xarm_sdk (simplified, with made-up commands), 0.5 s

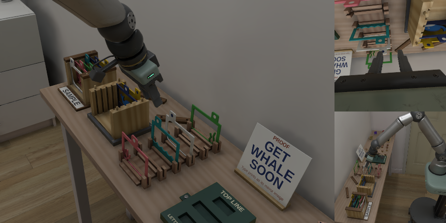R 648 88 155, 39 0 -92, 0 100 0, 33. Camera 253 -512 612, 49 66 -57, 82 -58 2
arm.set_servo_cartesian([648.1, 88.5, 155.4, -180.0, 22.7, -179.9])
arm.set_gripper_position(252)

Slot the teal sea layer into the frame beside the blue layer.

arm.set_servo_cartesian([647.2, 64.0, 141.1, -180.0, 22.2, -179.9])
